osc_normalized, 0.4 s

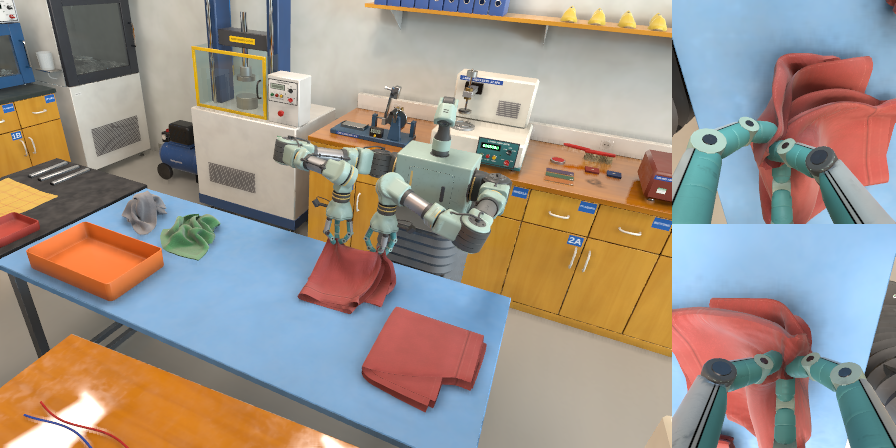R 395 -222 108, 10 0 -99, -86 50 -9, 4, tips 0 -9 145, 4 7 143, -10 8 142. L 394 -61 109, 9 0 -100, 86 51 8, 17, tips 0 -12 140, 16 -6 142, -16 -12 142. Base. Camera 1620 341 940, -79 -37 -50, -45 89 5

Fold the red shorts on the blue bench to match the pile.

[-0.137, 0.002, -0.198, 0.002, -0.023, -0.001, 0.60, 0.000, 0.000, 0.000, 0.000, 0.000, 0.000, 0.000, 0.000, 0.000, -0.138, 0.002, -0.196, 0.003, -0.016, 0.001, 0.71, 0.000, 0.000, 0.000, 0.000, 0.000, 0.000, 0.000, 0.000, 0.000, 0.000, 0.000, 0.000]
